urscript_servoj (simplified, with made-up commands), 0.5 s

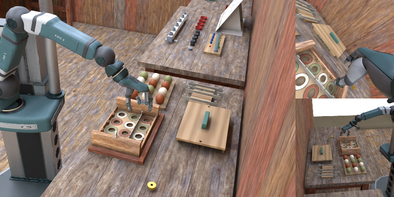R joints -74 16 93 26 -12, 220 598 149, 17 12 -98, 10 99 14, 41, tips 15 8 125, 15 84 126, 6 43 74. Torso joints 469. Base. Camera 1260 652 858, -84 -2 -54, -6 100 6
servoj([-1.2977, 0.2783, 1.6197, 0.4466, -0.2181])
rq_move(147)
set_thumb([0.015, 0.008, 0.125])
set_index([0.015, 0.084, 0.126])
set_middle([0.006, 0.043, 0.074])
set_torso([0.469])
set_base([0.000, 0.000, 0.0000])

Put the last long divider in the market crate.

servoj([-1.3009, 0.3623, 1.5407, 0.3425, -0.5903])
rq_move(225)
set_thumb([0.015, 0.028, 0.125])
set_index([0.015, 0.064, 0.126])
set_base([0.000, 0.000, 0.0004])
